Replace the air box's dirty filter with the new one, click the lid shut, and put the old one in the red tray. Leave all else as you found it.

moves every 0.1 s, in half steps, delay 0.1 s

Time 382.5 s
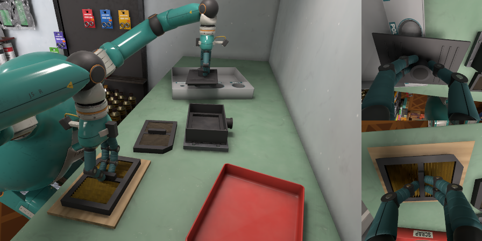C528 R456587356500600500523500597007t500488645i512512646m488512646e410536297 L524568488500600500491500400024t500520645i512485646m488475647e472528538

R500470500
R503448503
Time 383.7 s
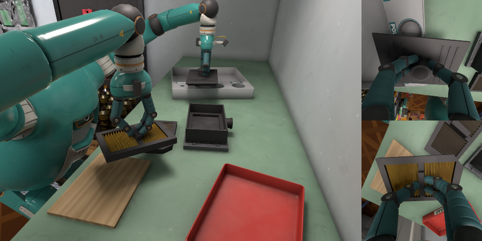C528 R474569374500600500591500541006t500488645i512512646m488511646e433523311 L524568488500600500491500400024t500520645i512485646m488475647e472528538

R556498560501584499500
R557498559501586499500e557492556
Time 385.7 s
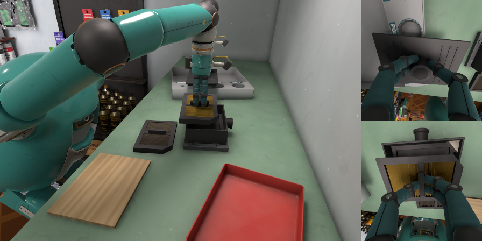C528 R515569417501600507491507401006t500488645i512512646m488511646e464517358 L524568488500600500491500400024t500520645i512485646m488475646e472528538

R531510496503498500500
R521510500
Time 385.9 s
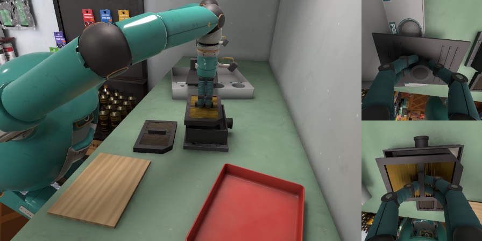C528 R519570416500600508491508401006t500488645i512512646m488511646e465519359 L524568488500600500491500400024t500520645i512485646m488475646e472528538

R508510501
R503510500
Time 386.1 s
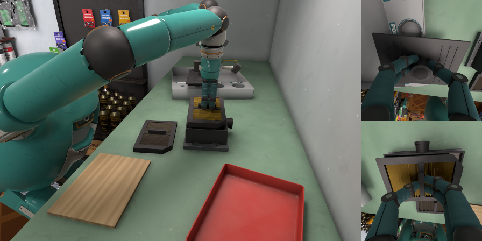C528 R521571416500600508492508401006t500488645i512512646m488511646e466521360 L524568488500600500491500400024t500520645i512485646m488475646e472529538

R500512500
R499512499
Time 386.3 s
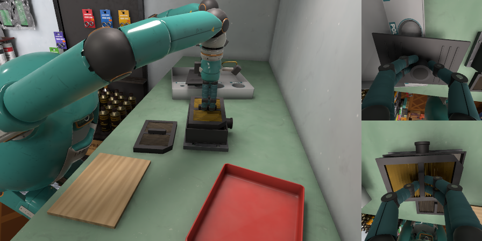C528 R521572416501600508492508401006t500488645i512512646m488511646e466521360 L524568488500600500491500400024t500520645i512485646m488475646e472528538

R499510496
R499510493
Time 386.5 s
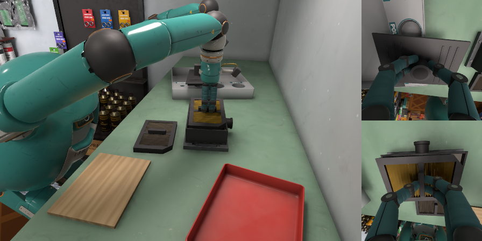C528 R521573416501600508492508401006t500488645i512512646m488511646e467522359 L524568488500600500491500400024t500520645i512485646m488475646e472528538

R499512496497500500500e499496501
R499514499494500500500
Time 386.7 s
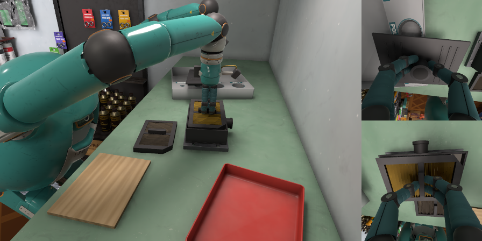C528 R521574415501600509492509401006t500488645i512511646m488511646e467522358 L524568488500600500491500400024t500520645i512485646m488475646e472528538

R500522500493500501500
R501528501493502501500
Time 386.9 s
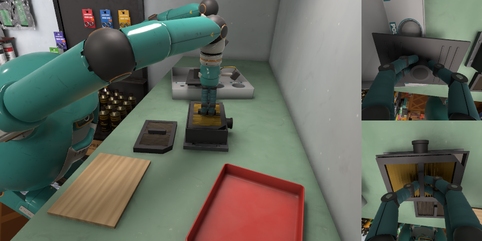C528 R520576416501600506492506401006t500488645i512511646m488511646e466522359 L524568488500600500491500400024t500520645i512485646m488475646e472528538

R501528501493502501500
R500524503493500501500
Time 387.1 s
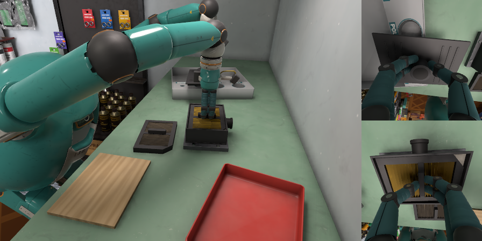C528 R521579416500600504491504400006t500488645i512511646m488511646e467523360 L524568488500600500491500400024t500520645i512485646m488475646e472529538

R500514500
R500504500
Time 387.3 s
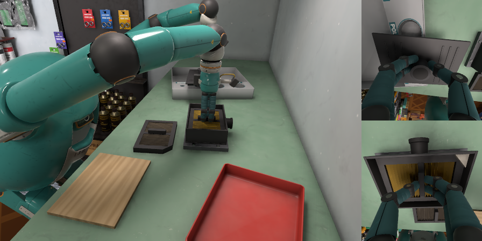C528 R521581416500600501491501400006t500488645i512511646m488511646e468523362 L524568488500600500491500400024t500520645i512485646m488475646e472529538

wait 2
R500504500t500512495i500491496m500490496
R500506500t500499500i500499500m500499500
Rt500498500i500501500m500501500
Rt500497500i500503500m500503500
Rt500497500i500504500m500504500
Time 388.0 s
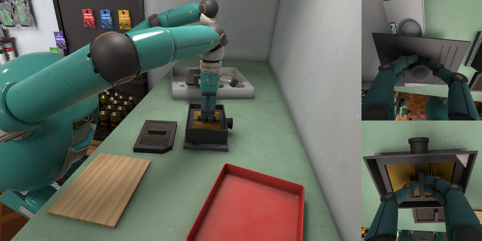C528 R521582416500600501491501400009t500486645i512512646m488512646e468524362 L524568488500600500491500400024t500520645i512485646m488475646e472528538

R500502500t500493500i500508500m500508500
R500480500t500491501i500509501m500509501
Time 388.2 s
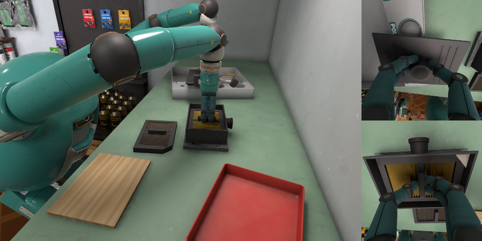C528 R521582416500600501491501400011t500485645i512514646m488513646e468524362 L524568488500600500491500400024t500520645i512485646m488475646e472529538

R496456498t500491501i500509501m500510501
R475442496t500497500i500503500m500504500
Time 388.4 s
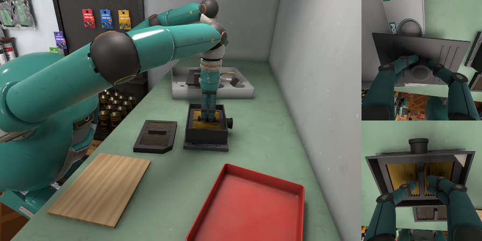C528 R521579416500600501491501400023t500479645i512520646m488519646e468523362 L524568488500600500491500400024t500520645i512485646m488475646e472529538

R450444491i500499500m500501500e471458473
R421466487t500502500i500498500m500498500e463458452
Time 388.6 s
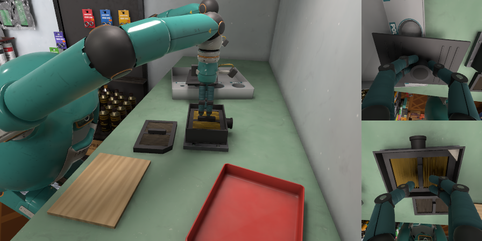C528 R517573415500600501491501400028t500477645i512522646m488522646e466520361 L524568488500600500491500400024t500520645i512485646m488475646e472529538

R402490483t500501500e457464436 Lt500486495m500524491
R394502479499500501500
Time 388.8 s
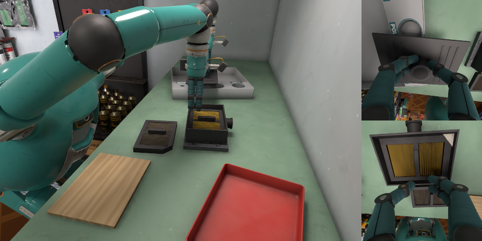C528 R508570414500600501491501400026t500478645i512521646m488521646e462516356 L524568488500600500491500400024t500520645i512485646m488475646e472528538

R395504481
R402512483
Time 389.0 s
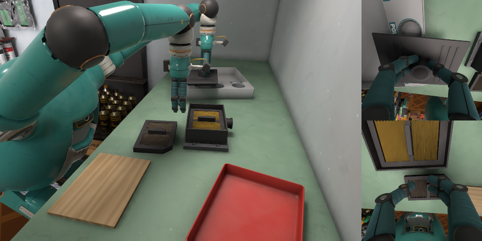C528 R496570411501600500491500400025t500478645i512520646m488521647e457512349 L524568488500600500491500400024t500521645i512485646m488475647e472528538

R417518485e482506455
R445528490e498518470
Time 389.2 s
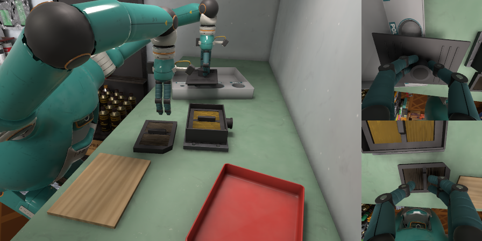C528 R489571410501600500491501400025t500478645i512520646m488520647e454511343 L524568488500600500491500400024t500521645i512485646m488475647e472528538

R476532494
R494520500
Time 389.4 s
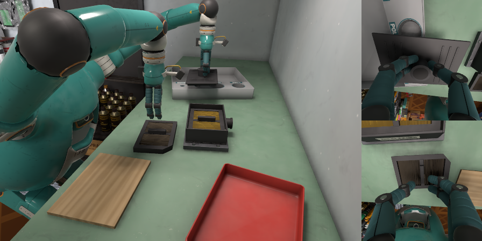C528 R481575409500600500491500400025t500478645i512520646m488520647e453513339 L524568488500600500491500400024t500521645i512485646m488475647e472528538

hold
hold
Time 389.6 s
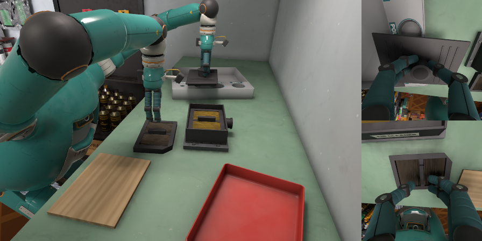C528 R481576409500600500491500400025t500478645i512520646m488520647e453514339 L524568488500600500491500400024t500521645i512485646m488475647e472528538

R500500500
R500504500
R501518499
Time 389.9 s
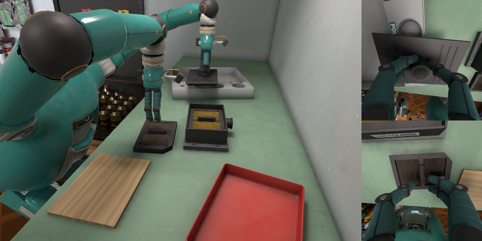C528 R481576409500600501491500400025t500478645i512520646m488520647e453514339 L524568488500600500491500400024t500521645i512485646m488475647e472528538

R501532499499502499500
R501542499
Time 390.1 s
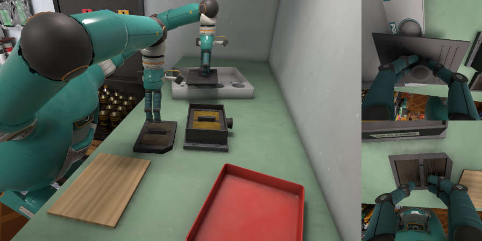C528 R481577409500600500491500400025t500478645i512520646m488520647e454514339 L524568488500600500491500400024t500521645i512485646m488475647e472528538

R501546499
R503540497
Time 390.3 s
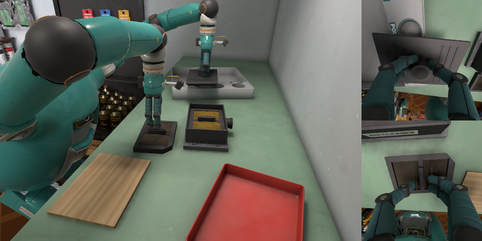C528 R481582409500600500491500400025t500478645i512520646m488520647e455516339 L524568488500600500491500400024t500521645i512485646m488475647e472528538

R501530499
R501516501
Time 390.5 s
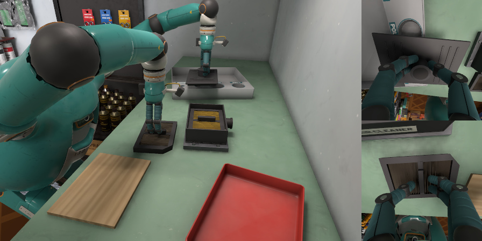C528 R482587408500600500491500400025t500478645i512520646m488520647e456518339 L524568488500600500491500400024t500521645i512485646m488475647e472528538

hold
hold
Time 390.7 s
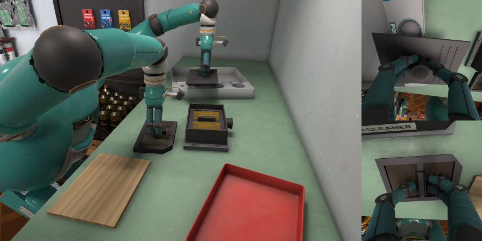C528 R482589408500600500491500400025t500478645i512520646m488520647e457518339 L524568488500600500491500400024t500521645i512485646m488475647e472528538

hold
R501502499t500504500i500495500m500495500
R501504499
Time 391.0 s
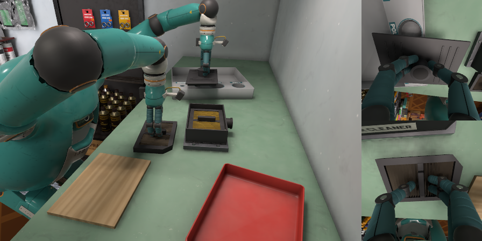C528 R482589408500600500491500400025t500478645i512520646m488520647e457518339 L524568488500600500491500400024t500521645i512485646m488475647e472528538

Rt500505500i500495500
Rt500505500i500495500m500495500
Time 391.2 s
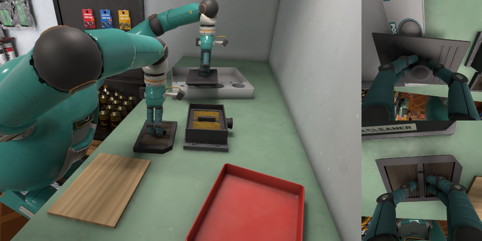C528 R482589408500600500491500400019t500481645i512517647m488517646e457519339 L524568488500600500491500400024t500521645i512485646m488475647e472528538

Ri500495500m500495500
Rt500505500i500495500m500495500
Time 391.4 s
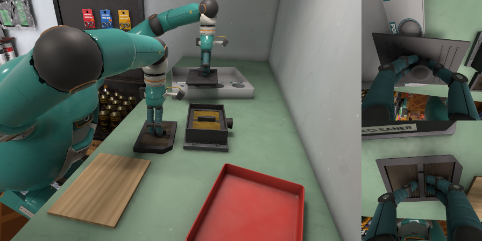C528 R482589408500600500491500400014t500483645i512514647m488515647e457519339 L524568488500600500491500400024t500521645i512485646m488475647e472528538

Rt500505500i500495500m500495500
Rt500505500i500499500m500495500
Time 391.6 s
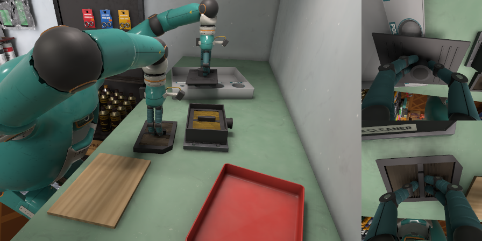C528 R482589408501600500491500400010t500485646i512512647m488513647e457519339 L524568488500600500491500400024t500521645i512485646m488475647e472528538

Rt500504498i500496498m500497498
Rt500513493i500489495m500490495
R499502499t500521489i500482492m500484492
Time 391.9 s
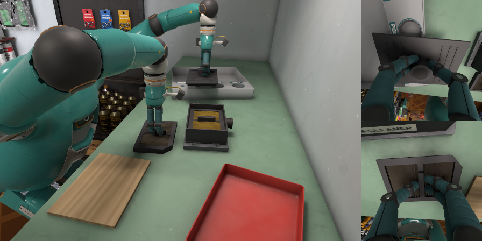C528 R482589408500600500491500400009t500486646i512512647m488512647e457519339 L524568488500600500491500400024t500521645i512485646m488475647e472528538

R499492499t500523488i500481492m500482492
R499470499i500482492
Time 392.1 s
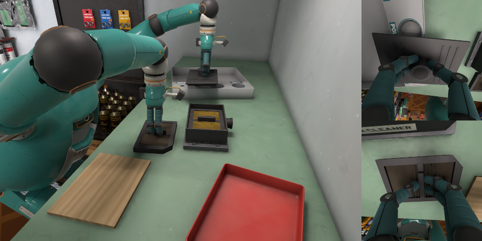C528 R482589408500600500491500400006t500487645i512511646m488511646e457519339 L524568488500600500491500400024t500521645i512485646m488475647e472528538

R500448500
R501432501
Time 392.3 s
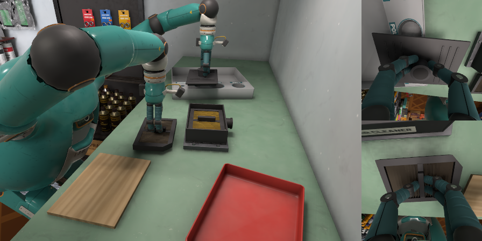C528 R482585408500600500491500400006t500488645i512511646m488511646e456518338 L524568488500600500491500400024t500521645i512485646m488475647e472528538

R500428497e480472504 L499500496
R507432478e476478491 L500500479
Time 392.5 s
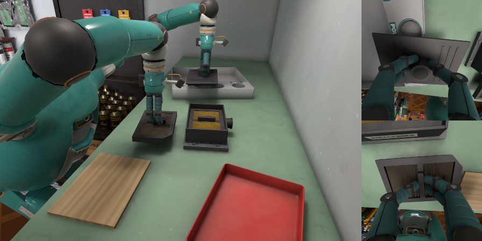C528 R482577408500600500491500400006t500488645i512511646m488511646e455516338 L524568488500600500491500400024t500521645i512485646m488475647e472528538

R517444453e476490476 L498500456501500501500
R530466425e476506457 L497500428
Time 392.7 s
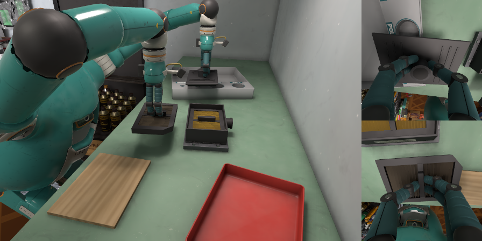C528 R483572407500600500491500400006t500488645i512511646m488511646e452513338 L524568486500600500491500400024t500521645i512485646m488475647e473528537

R536486407e475518447 L497502409500500503500
R539496399e474524446 L498500401
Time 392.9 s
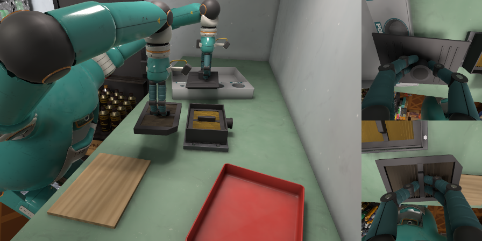C528 R487567396500600500491500400006t500488645i512511646m488511646e449513333 L524568477499600500491500400024t500521645i512485646m488475647e475527532

R541496395e475526450 L498500398500498503500
R540496398e477524456 L495500398
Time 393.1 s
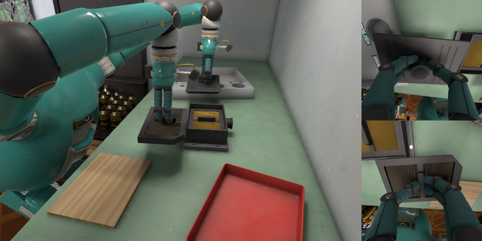C528 R491567385500600500491500400006t500488645i512511646m488511646e446516327 L524568466498600500491500400024t500521645i512485646m488475647e479525526

R540496398e478520463 L496502399499498501500
R540496398 L496502399
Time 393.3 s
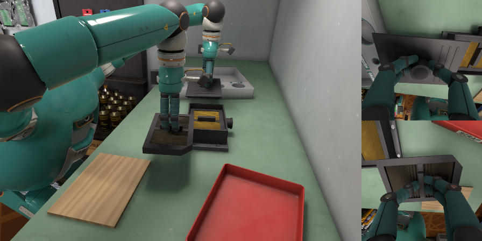C528 R495567374500600500491500400006t500488645i512511646m488511646e444519322 L523568455497600501492500400024t500521645i512485646m488475647e483524517

R539496399 L496502399500500503500e521492415
R539494402 L496502399500500503500e515492412
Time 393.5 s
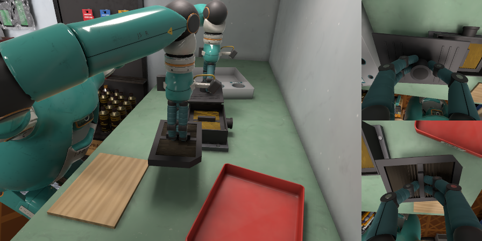C528 R500566363500600500491500400006t500488645i512511646m488511646e442521319 L523569444497600500492500400024t500521645i512485646m488475647e486523509

R534496411 L496502402500498503500e511496410
R525498432 L496502408
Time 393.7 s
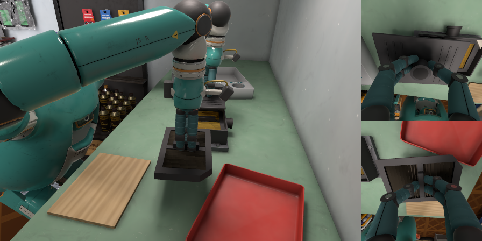C528 R504566352500600500490500400006t500488645i512511646m488511646e440523316 L523569433495600500493500400024t500521645i512485646m488475647e488522499

R517496456 L497500418499498501500
R510498478 L497500439
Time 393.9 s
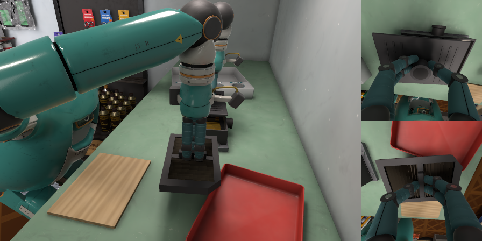C528 R506566347500600500491500400006t500488645i512511646m488511646e440524315 L522569426495600500493500400024t500521645i512485646m488475647e489522489

L498500462
L500500482
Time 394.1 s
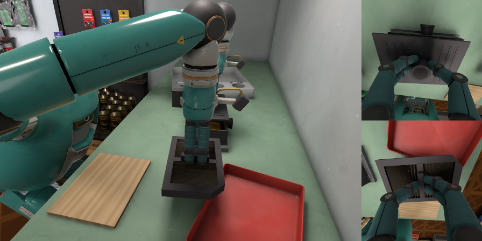C528 R507566344500600500491500400006t500488645i512511646m488511646e440524315 L522569417494600500494500400024t500521645i512485646m488475647e489523482

R499498501
hold
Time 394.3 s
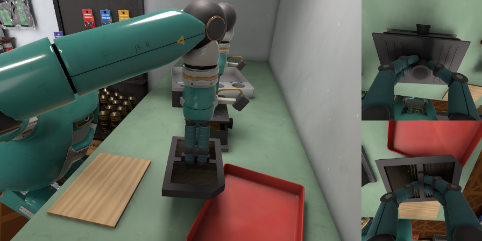C528 R507566344500600500491500400006t500488645i512511646m488511646e440524315 L522569416494600500494499400024t500521645i512485646m488475647e489523480

hold
L500516500
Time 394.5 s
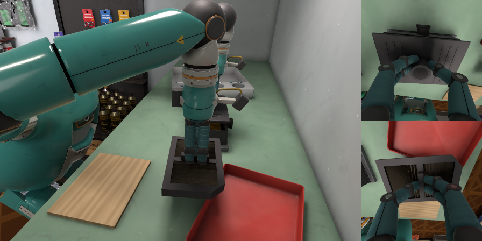C528 R507566344500600500491500400006t500488645i512511646m488511646e440524315 L522569416494600500494499400024t500521645i512485646m488475647e489523480

R501500499500502500500 L500532500
R516506491500506500500 L500536500
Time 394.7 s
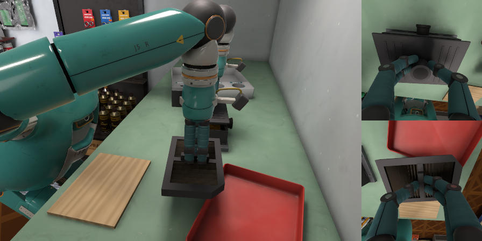C528 R507566344500600500490500400006t500488645i512511646m488511646e440524315 L522572416494600500494499400024t500521645i512485646m488475647e489524480

R534512481500514500500 L500530500
R553520469501522501500 L500526500
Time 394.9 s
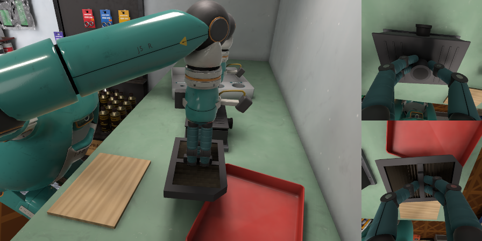C528 R509567343500600500487500401006t500488645i512511646m488511646e441525315 L522575416495600500494499400024t500521645i512485646m488475647e490525481

R568526462501530501500 L500526500m500521492
R573530459500532500500e549512537 L500528500
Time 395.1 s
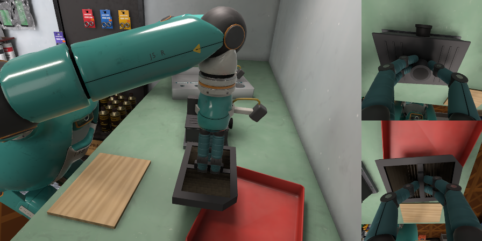C528 R515569339500600500478500402006t500488645i512511646m488511646e444526317 L522576416495600499494499400024t500521645i512485645m488475646e490526482

R569530460500530500500 L500524500t500482492i500509496m500518495
R559534467499526499500 L500514500t500480492i500511496m500520495
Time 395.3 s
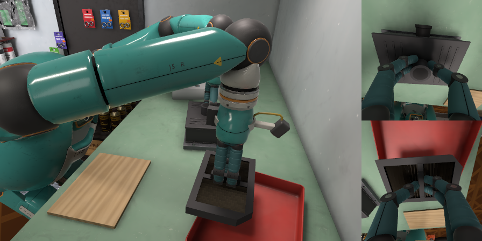C528 R521571336499600500469500405006t500488645i512511646m488511646e450527321 L522576416495600499494499400024t500520645i512485645m488474646e490526482

R547542475499520499500 L500504500t500479490i500511495m500522494
R531550483499512499500 L499496501
